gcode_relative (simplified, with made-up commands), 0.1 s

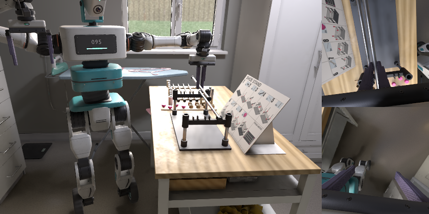R 260 -279 365, 0 0 -100, 0 -100 0, 128. L 363 490 208, 0 0 -100, -31 -95 0, 12. Base. Camera 1383 -156 553, -86 36 -36, 38 93 2

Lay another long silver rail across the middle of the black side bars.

T2 G91 G1 X19.1 Y-11.2 Z-5.2 A0.0 B0.0 C0.0 S0.1
